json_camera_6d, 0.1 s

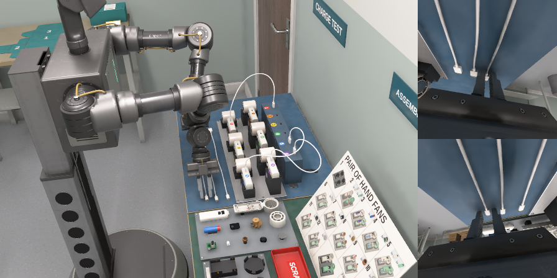R -10 198 1611, 12 99 8, 99 -13 5, 20. L -58 -32 1935, 1 41 91, -99 13 -5, 11. Base. Camera 1105, -8 -81 -58
{"right": {"position": [-0.010, 0.198, 1.611], "rotation": [-0.065, -0.076, 0.995, 0.990, -0.129, 0.054], "gripper": 0.020}, "left": {"position": [-0.058, -0.032, 1.935], "rotation": [0.141, 0.903, -0.407, -0.990, 0.133, -0.048], "gripper": 0.011}, "base": [0.000, 0.000, 0.000]}

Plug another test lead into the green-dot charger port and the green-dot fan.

{"right": {"position": [-0.010, 0.199, 1.614], "rotation": [-0.061, -0.079, 0.995, 0.989, -0.136, 0.050], "gripper": 0.015}, "left": {"position": [-0.058, -0.030, 1.936], "rotation": [0.141, 0.903, -0.407, -0.990, 0.133, -0.048], "gripper": 0.023}, "base": [0.000, 0.000, 0.000]}
